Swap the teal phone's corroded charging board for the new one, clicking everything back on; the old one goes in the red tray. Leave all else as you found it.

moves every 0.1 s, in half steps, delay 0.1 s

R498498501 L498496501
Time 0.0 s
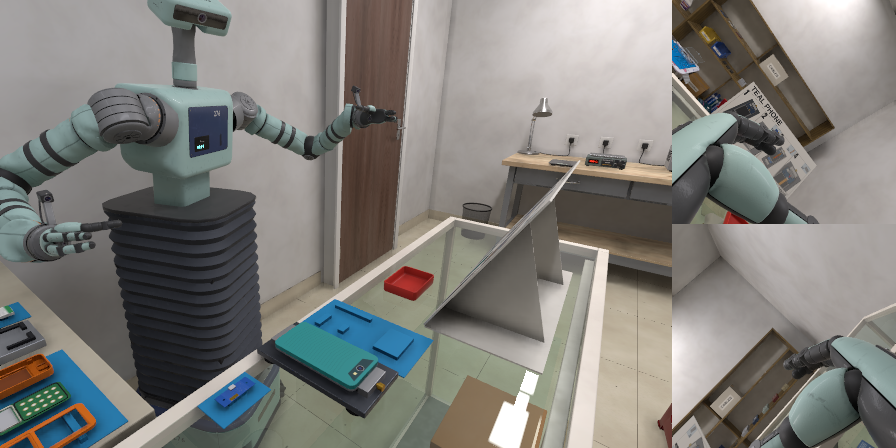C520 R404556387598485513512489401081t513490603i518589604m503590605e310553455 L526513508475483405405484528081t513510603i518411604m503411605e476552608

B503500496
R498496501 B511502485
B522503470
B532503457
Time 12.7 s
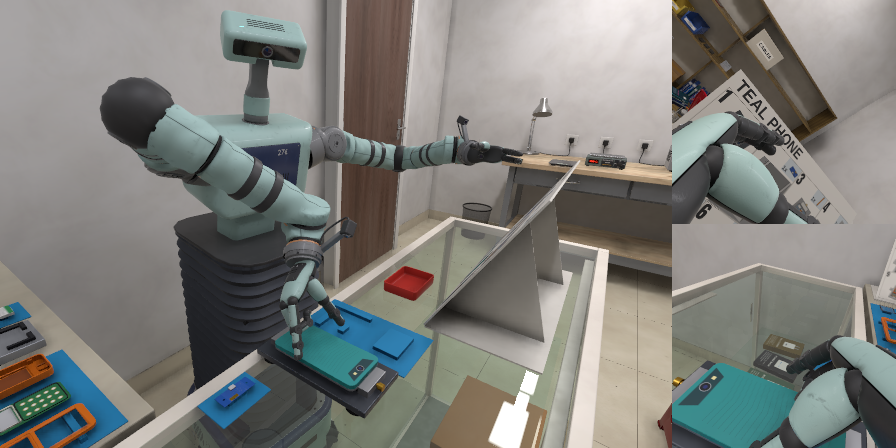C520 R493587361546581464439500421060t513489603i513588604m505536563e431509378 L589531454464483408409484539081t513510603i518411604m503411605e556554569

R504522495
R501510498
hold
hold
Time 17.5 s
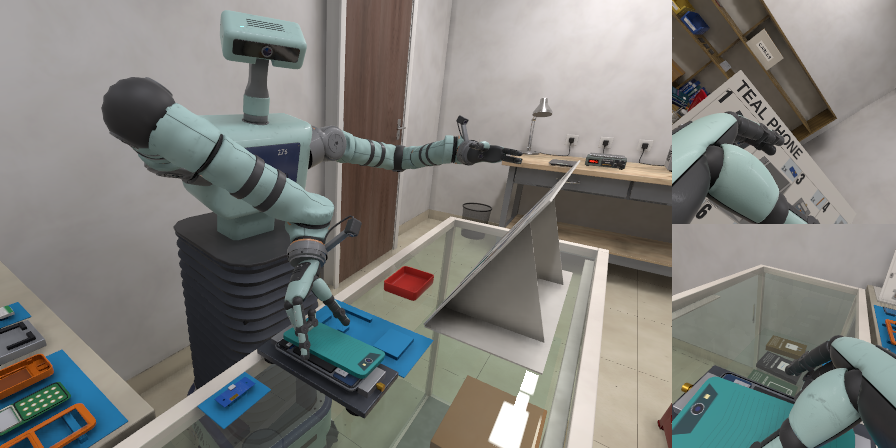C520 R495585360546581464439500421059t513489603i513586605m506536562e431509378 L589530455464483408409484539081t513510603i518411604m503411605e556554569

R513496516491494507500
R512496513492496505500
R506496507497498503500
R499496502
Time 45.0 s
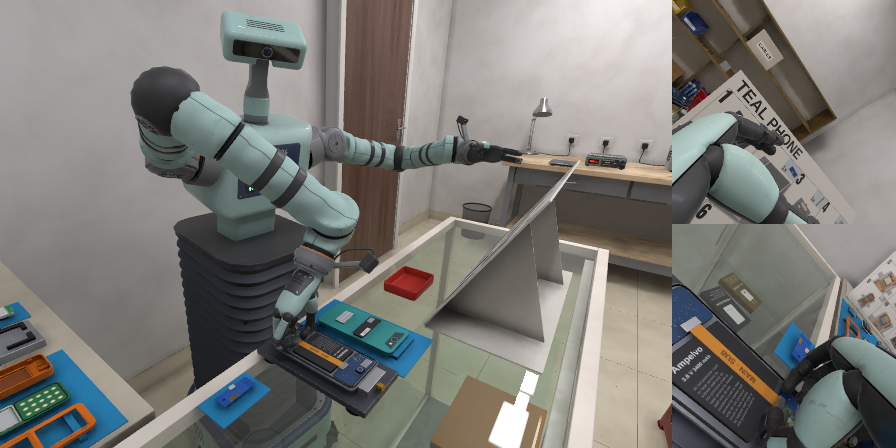C520 R484593365500600500435500424007t514525591i515554592m505537562e439505382 L589530455464483408409484539081t513510603i518411604m503411605e556554569

Rt500499500i500499500
Rt500500499i500498499m500500499
Rt501502498i501497498m500500497
Rt501504498i501496498
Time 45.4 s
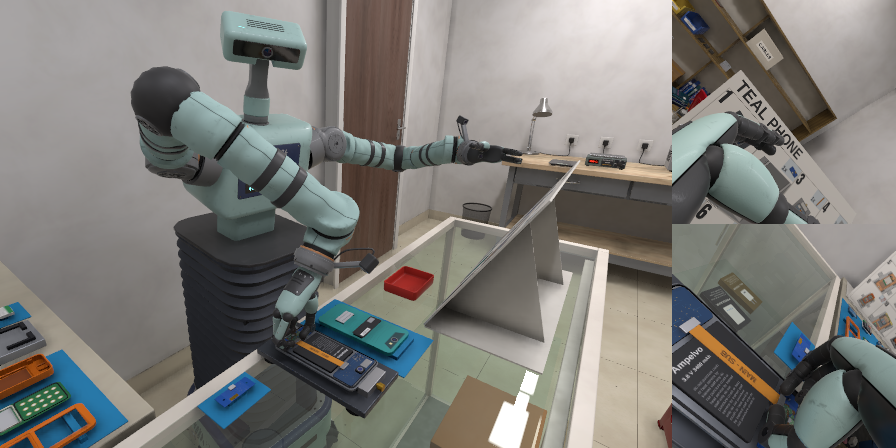C520 R484593365500600500435500424004t514527590i515551591m505537562e439505382 L589530455464483408409484539081t513510603i518411604m503411605e556554569

R497498501m500500497
Rm500500497
Rt500504499i500496499
Ri500495498m500500497
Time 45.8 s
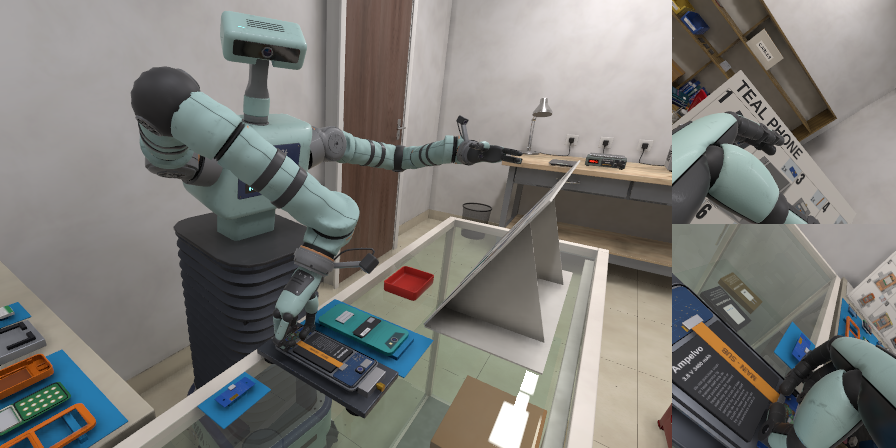C520 R484593365500600500435500424003t515528590i515550591m505537558e439505382 L589530455464483408409484539081t513510603i518411604m503411605e556554569

Rt500505498i501495498
R498496499m500500498
Rm500500498
R497494501
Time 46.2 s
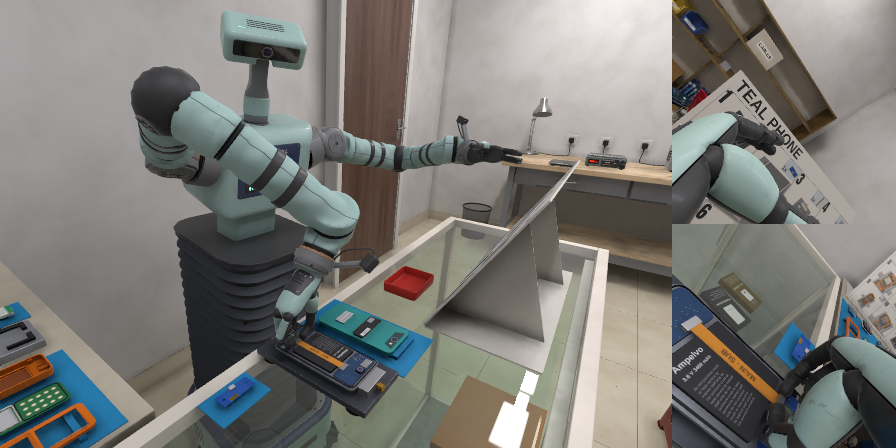C520 R484593365500600500435500424003t515528590i516550591m505537555e439505382 L589530455464483408409484539081t513510603i518411604m503411605e556554569

R496492500
R496492500m500501499
R497492501
R498492499
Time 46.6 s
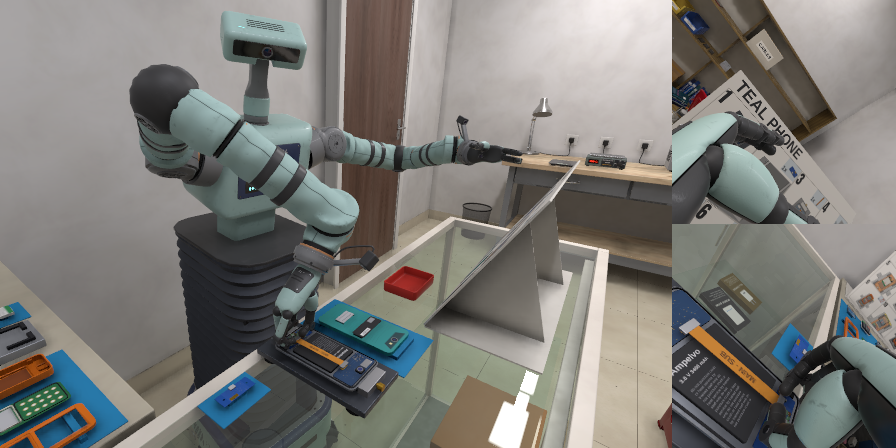C520 R484592365500600500435500424003t515528590i516550591m505537553e439505382 L589530455464483408409484539081t513510603i518411604m503411605e556554569

R498492499
R497490501
R497490501
R496492500
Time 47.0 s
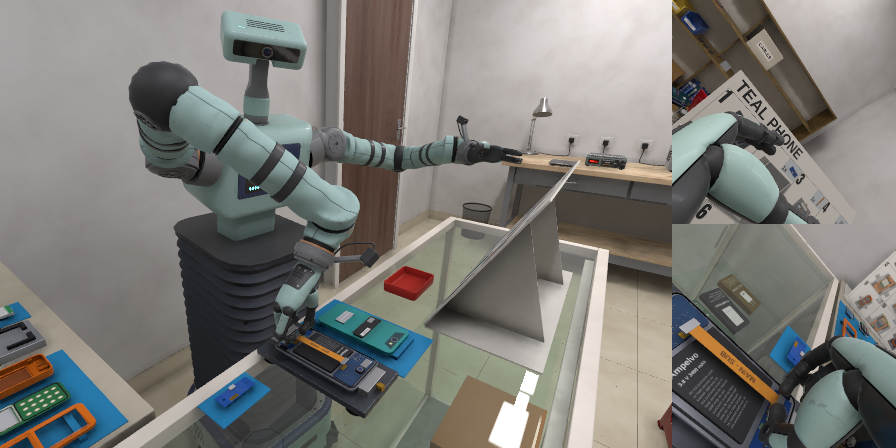C520 R484590365500600500435500424004t515528590i516550591m505538553e438504382 L589530455464483408409484539081t513510603i518411604m503411605e556554569

hold
hold
R498498499
R500498500500502500500
R505500498501506498500
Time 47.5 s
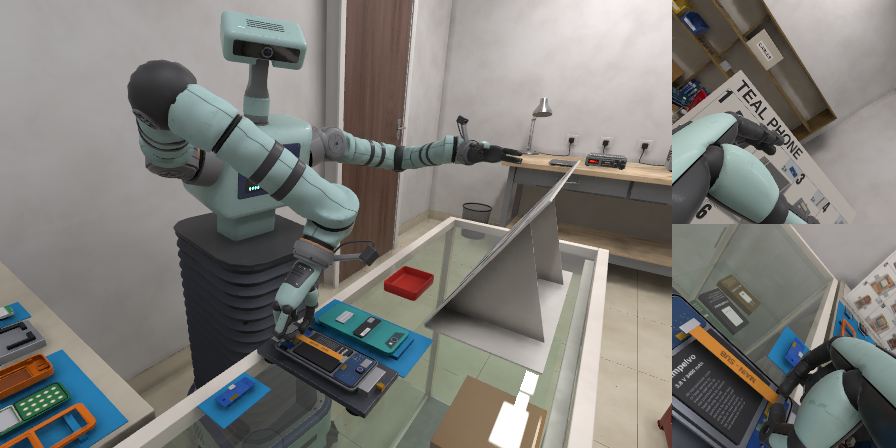C520 R484590365500600500435500424004t515528590i516550591m505538553e438503382 L589530455464483408409484539081t513510603i518411604m503411605e556554569

R509504493501510496500
R512506492500514494500
R511506494500512494500
R506506496501506496500
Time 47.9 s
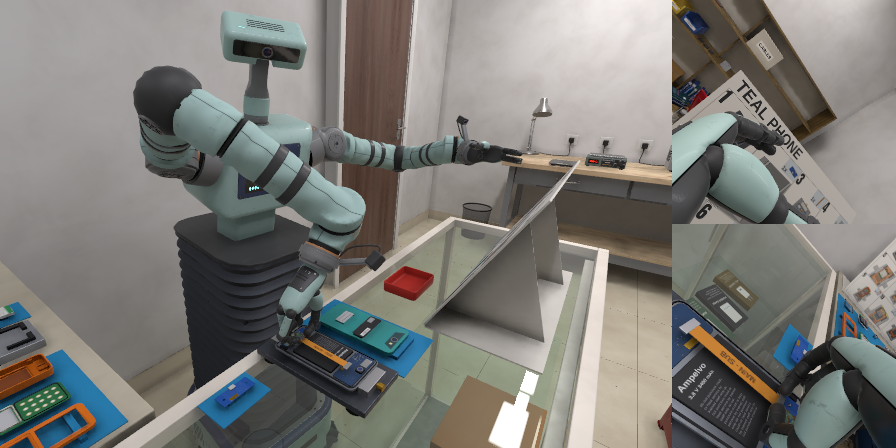C520 R486591364502600500430502429004t515528590i516550591m505538553e440505382 L589530455464483408409484539081t513510603i518411604m503411605e556554569

R501508498501502498500
hold
hold
hold
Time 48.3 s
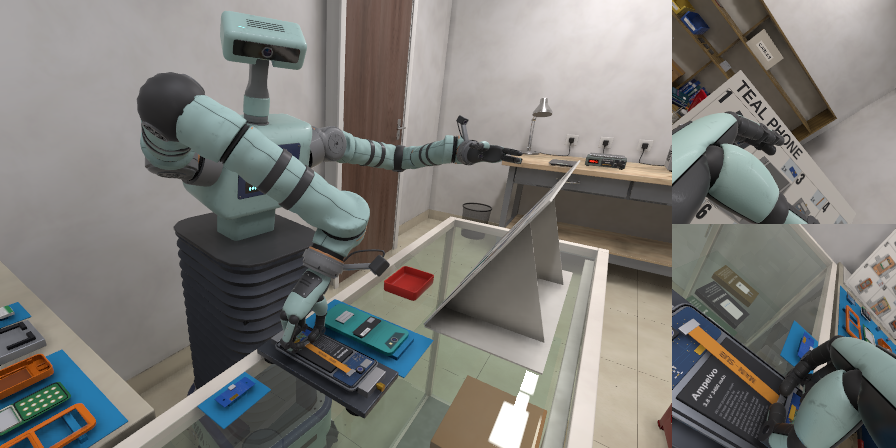C520 R487592363504600501428503431004t515528590i516550591m505538553e441507382 L589530455464483408409484539081t513510603i518411604m503411605e556554569

Rt500504499i500496499
Rt500501500i500499500
Rt500499500i500501500
Rt500498500i500502500
Rt500497500i500503500
Ri500503500
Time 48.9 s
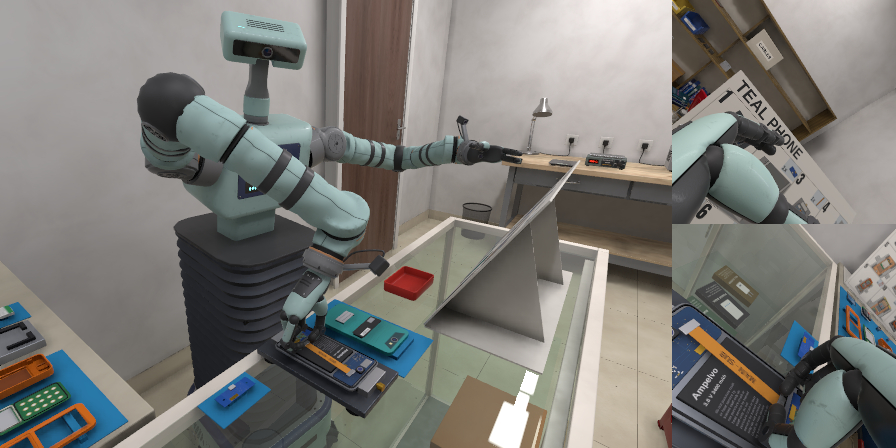C520 R488592363504600501428503431004t514527590i516550591m505538553e441507382 L589530455464483408409484539081t513510603i518411604m503411605e556554569

Ri500503501
Ri500503501
hold
Ri499503501
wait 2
R495490502
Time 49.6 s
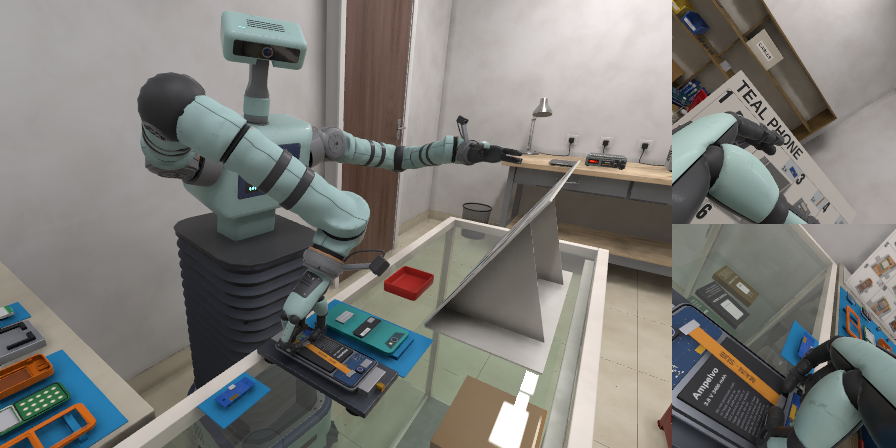C520 R488592363504600501428503431009t514525590i515554591m505538553e441507382 L589530455464483408409484539081t513510603i518411604m503411605e556554569

R491480507500498500500i499502501m500499509
R483476517499494502500t500502499i500498499
R476478523499488504500t501505498i501495498m500500504
R474484522498488506500t500501500i500499500m500500503
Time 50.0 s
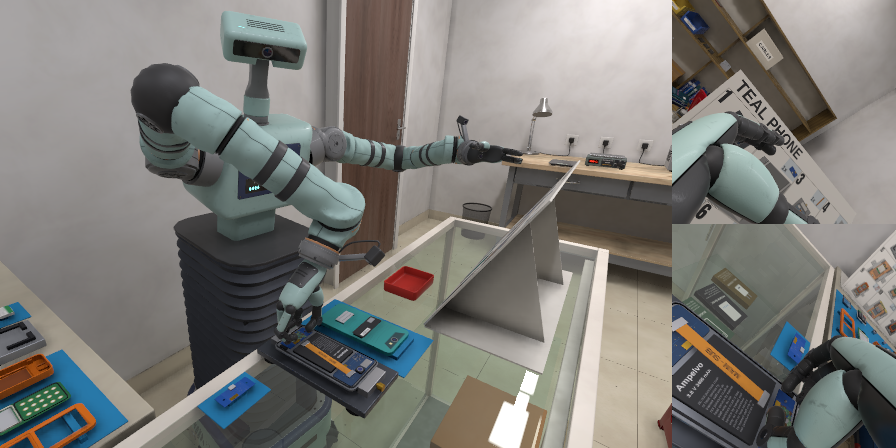C520 R485589366503600500430502428007t514525590i515554591m505536561e439504382 L589530455464483408409484539081t513510603i518411604m503411605e556554569

R479490520500490504500t500502500i500499500m500500501
R487494510501494503500t500498501i500501501m500500502
R495496502t500499500i500499500
Rt500498501i500500501
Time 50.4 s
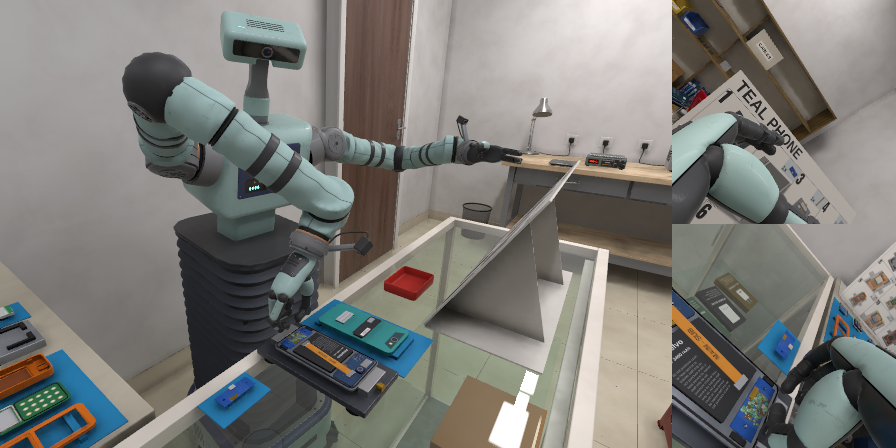C520 R482587369500600500435500424006t515526590i515553591m505537562e437501383 L589530455464483408409484539081t513510603i518411604m503411605e556554569

R497498501
R497500501
R497512501
R498522499
R498522499
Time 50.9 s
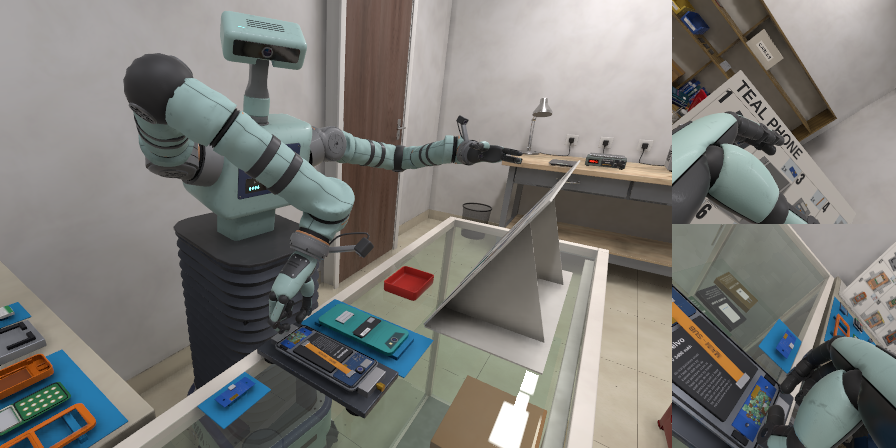C520 R482589369500600500435500424007t515526591i515553592m505537562e437502383 L589530455464483408409484539081t513510603i518411604m503411605e556554569

R496518499
R496508500
hold
hold
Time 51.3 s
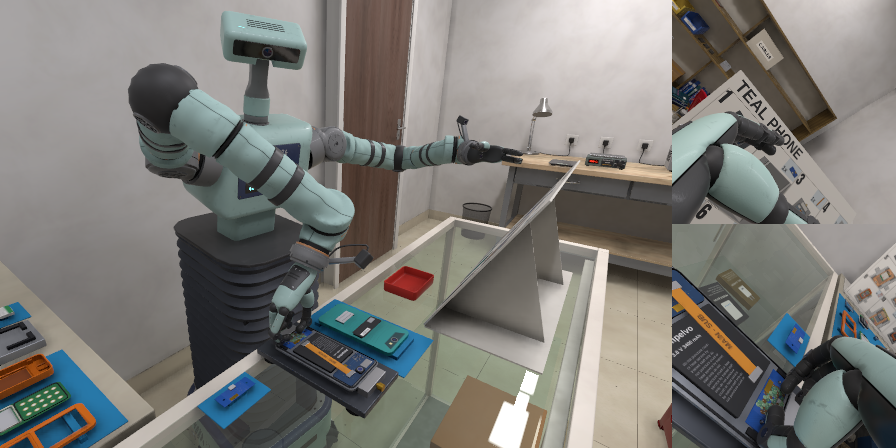C520 R482593369500600500435500424007t515526591i515553591m505537562e438504382 L589530455464483408409484539081t513510603i518411604m503411605e556554569

Rt500503500i500498500
Rt500505500i500495500
hold
Rt500501500i500496500
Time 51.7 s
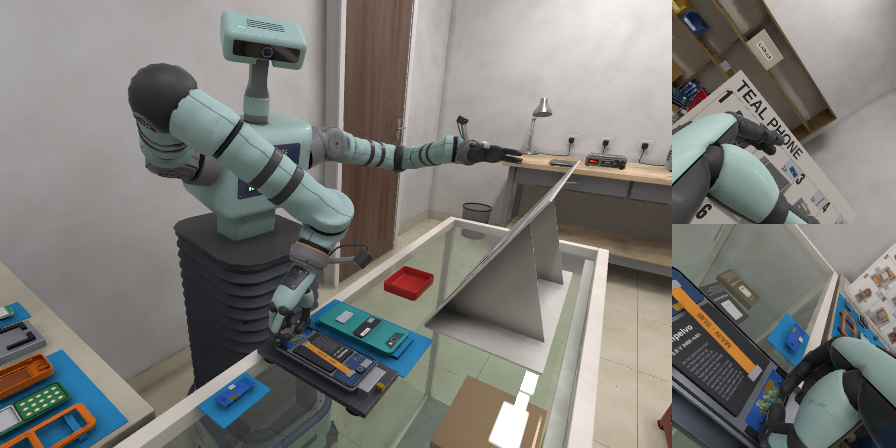C520 R482593369500600500435500424002t515528591i515550591m505537562e438504382 L589530455464483408409484539081t513510603i518411604m503411605e556554569

Rt500497500i501496501
Rt500497500i501496500
Rt500499500i499500500
Rt500503499i500499499m500500499
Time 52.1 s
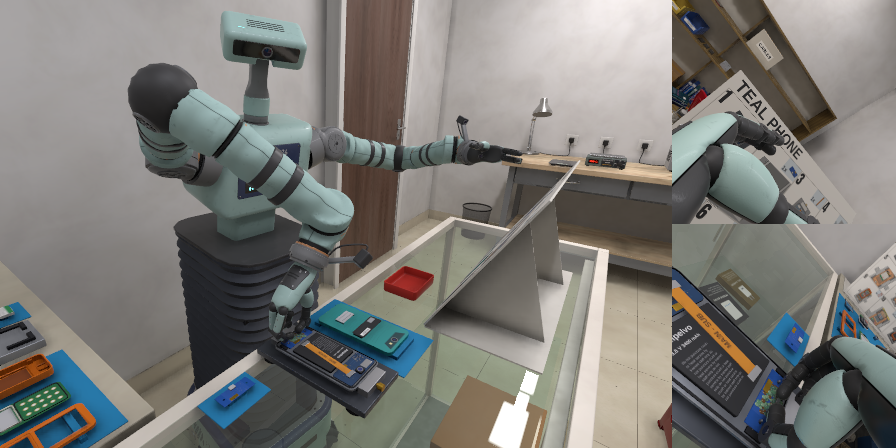C520 R482593369500600500435500424002t515527591i516546592m505537562e438504382 L589530455464483408409484539081t513510603i518411604m503411605e556554569

Rt500505498i500498498m500500497
Rt501505498
Ri501497499m500500497
Rm500500497
Rt501505498i501496498
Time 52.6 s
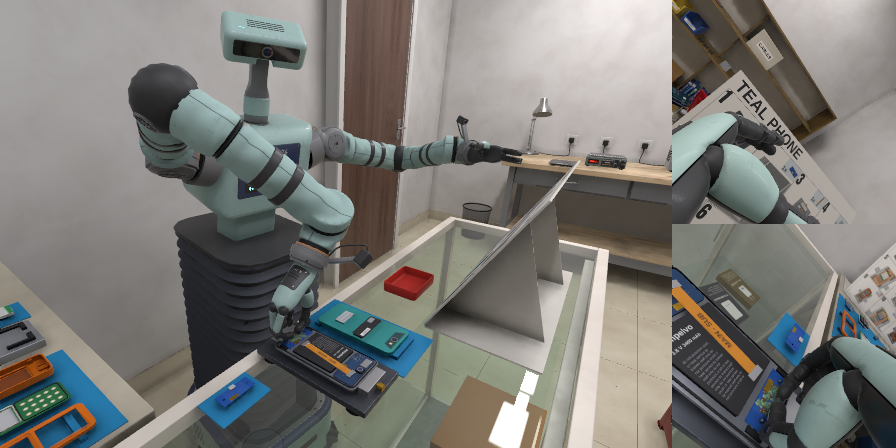C520 R482593369500600500435500424000t515528590i516546591m505537559e438504382 L589530455464483408409484539081t513510603i518411604m503411605e556554569

Rm500500497
hold
hold
R498498499m500500498
R498496499
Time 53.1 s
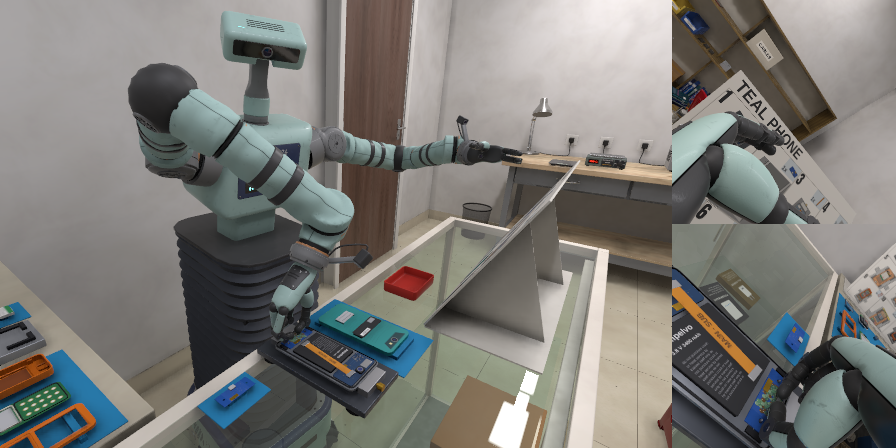C520 R482593369500600500435500424000t515529590i516546591m505537555e438504382 L589530455464483408409484539081t513510603i518411604m503411605e556554569

R498492499
R498490499i500495498m500501499
R497488501
R497484501
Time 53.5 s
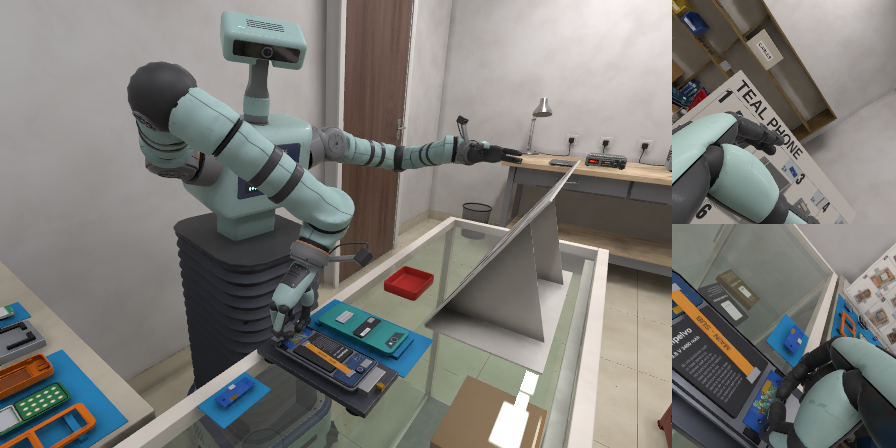C520 R482592369500600500435500424000t515529590i516546592m505537554e438504382 L589530455464483408409484539081t513510603i518411604m503411605e556554569

R497482501
R496480500
R496484499
R498490499
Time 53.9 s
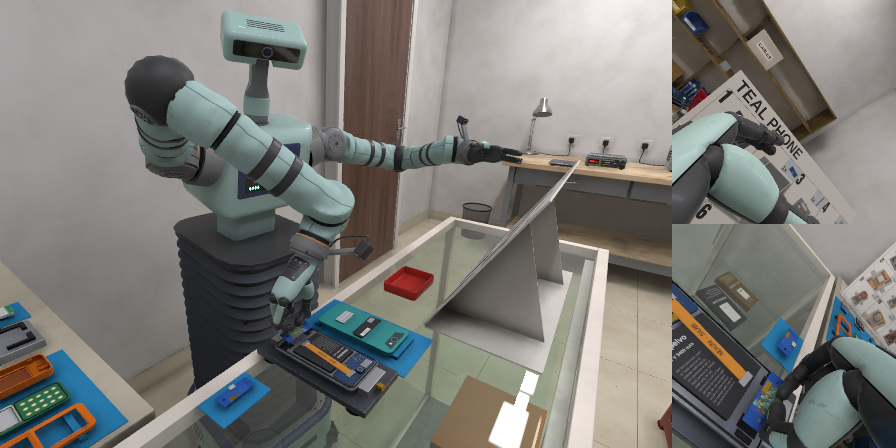C520 R482589369500600500435500424001t515529590i516546592m505538553e437502383 L589530455464483408409484539081t513510603i518411604m503411605e556554569

R498494499
hold
hold
R515498517500494500500
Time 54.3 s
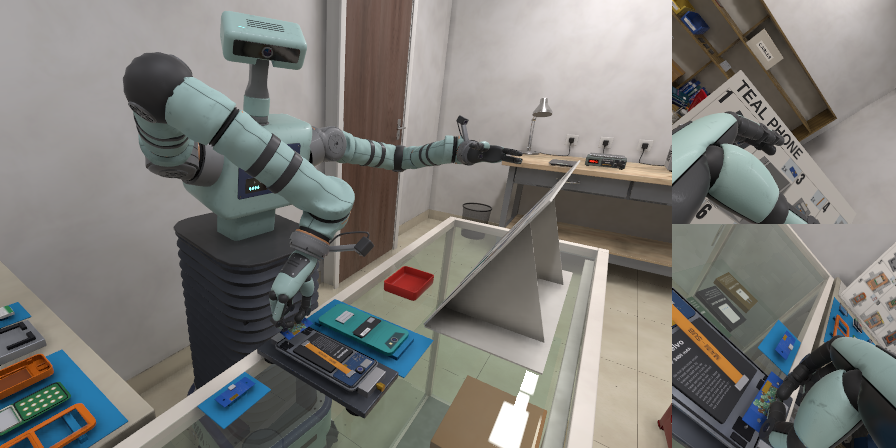C520 R482588369500600500435500424001t515529590i516546592m505538553e437501383 L589530455464483408409484539081t513510603i518411604m503411605e556554569

R538496536500488500500
R556496554500484500500
R567496565500480500500
R572496569500478500500e562512533
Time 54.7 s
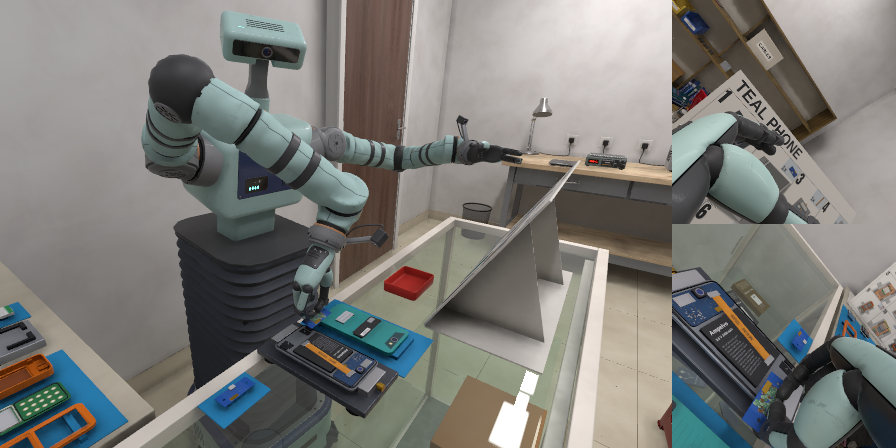C520 R492587378500600500443500418001t515529590i516546592m505538553e444501386 L589530455464483408409484539081t513510603i518411604m503411605e556554569

R573496567501478498500e560516534
R571498566501478498500
R570498568501476498500
R572496569501476498500t500505498i501495496m500500499
